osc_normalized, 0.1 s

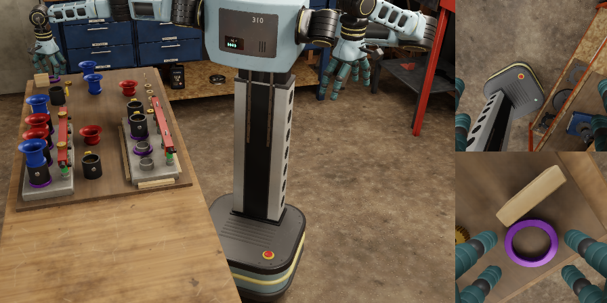R 141 -786 902, 0 0 -100, -4 -100 0, 57, tips 18 -37 131, 19 37 131, -19 37 131, -19 -36 131. L 355 351 1133, 0 0 -100, 87 -50 0, 112, tips 19 66 131, 19 -66 131, -19 -66 131, -19 66 131. Base. Camera 1593 489 1702, -79 -30 -54, -35 93 1

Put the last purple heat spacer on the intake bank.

[0.001, 0.000, -0.024, 0.000, 0.000, 0.000, 0.00, 0.000, 0.016, 0.000, 0.000, -0.014, -0.001, 0.000, -0.017, 0.000, 0.000, 0.017, 0.000, 0.000, 0.000, 0.000, 0.000, 0.000, 0.000, -1.00, 0.000, 0.000, 0.000, 0.000, 0.000, 0.000, 0.000, 0.000, 0.000, 0.000, 0.000, 0.000, 0.000, 0.000, 0.000]
